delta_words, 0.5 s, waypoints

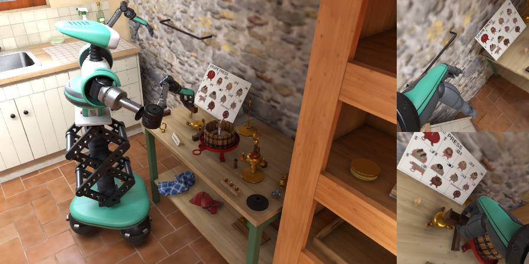R -59 961 1775, 16 99 3, 89 -16 43, 11, tips 15 29 124, 15 65 125, 7 45 63, -10 43 56, -22 42 51. L -372 697 2250, 0 100 0, -95 0 -31, 96, tips 15 12 123, 21 -106 124, 4 -106 125, -13 -107 122, -28 -104 102. Base. Camera 1889, 0 55 84, 100 1 0

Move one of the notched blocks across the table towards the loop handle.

R left 91 down 110 away 78 tipnear 1 close 11t501519494i503481494m500499501r500500500l501500500 L right 0 B500500500
